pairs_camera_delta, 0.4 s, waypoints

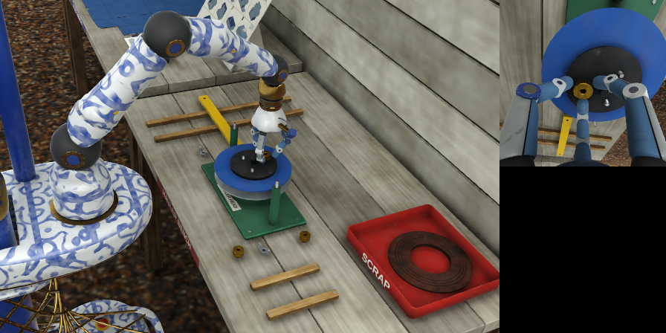R 44 -36 1580, -6 79 60, -99 2 -13, 33, tips 0 -24 146, 22 12 146, -21 12 147. Base. Camera 1063, 6 -79 -61

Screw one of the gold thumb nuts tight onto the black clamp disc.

position x=+0 y=+0 z=+0 rotation rx=-0.1 ry=+1.3 rz=+1.0 grip=-9 thumb thumb_x=+0 thumb_y=+4 thumb_z=+0 index index_x=-4 index_y=-2 index_z=+0 middle middle_x=+4 middle_y=-3 middle_z=+0 | base forward=+0 left=+0 turn_left=+0.0
